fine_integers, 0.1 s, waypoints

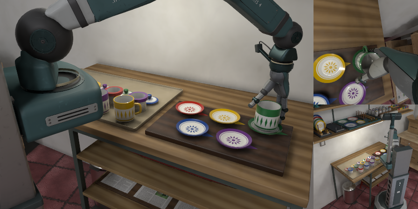R 621 -206 98, -53 28 -80, 71 -37 -60, 96, tips 14 14 128, 25 134 107, 5 136 116. Base. Camera -105 -607 484, 55 71 -44, 79 -61 0
62097,-20616,9814,-21885,-13190,4396,9600,1448,1353,12775,2471,13415,10720,452,13567,11623,0,0,0

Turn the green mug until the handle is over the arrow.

62045,-20597,9860,-21977,-13232,4342,7347,1477,3671,12588,2343,12339,11475,352,12598,12128,75,0,10
